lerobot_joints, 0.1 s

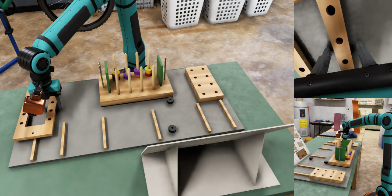R joints 34 3 104 2 70 -43, 581 -342 28, 6 1 -100, -13 99 0, 56. Camera 1290 29 749, -72 2 -70, 4 100 -1
{"j1.pos": 34.2, "j2.pos": 2.7, "j3.pos": 104.4, "j4.pos": 2.4, "j5.pos": 70.3, "j6.pos": -42.7, "grip.pos": 51}

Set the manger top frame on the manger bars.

{"j1.pos": 34.2, "j2.pos": 2.7, "j3.pos": 104.4, "j4.pos": 2.5, "j5.pos": 70.4, "j6.pos": -43.2, "grip.pos": 15}
